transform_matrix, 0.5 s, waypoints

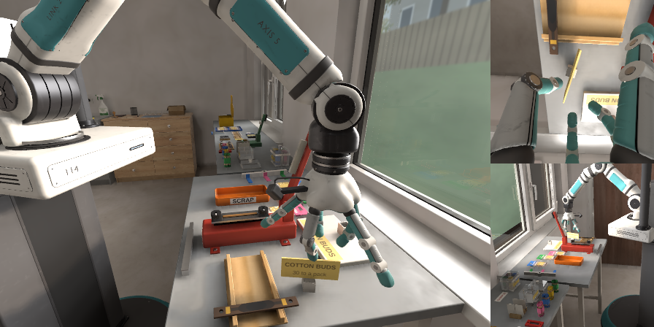R 646 21 102, 1 0 -100, 48 88 0, 59, tips 0 -38 147, 112 -36 130, 22 30 147, -22 30 147, -112 -36 130. Base. Camera 598 -365 386, -24 92 -32, 97 25 -2
matrix: -0.877 0.480 0.011 0.646 0.480 0.877 -0.001 0.021 -0.010 0.004 -1.000 0.102; gripper: 0.059; thumb: 0.000 -0.038 0.147; index: 0.112 -0.036 0.130; middle: 0.022 0.030 0.147; ring: -0.022 0.030 0.147; little: -0.112 -0.036 0.130
base: 0.000 0.000 0.000

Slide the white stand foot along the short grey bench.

matrix: -0.512 0.859 0.015 0.662 0.859 0.512 -0.003 0.033 -0.010 0.012 -1.000 0.107; gripper: 0.100; thumb: 0.000 -0.059 0.147; middle: 0.035 0.048 0.147; ring: -0.035 0.048 0.147
base: 0.000 0.001 0.000
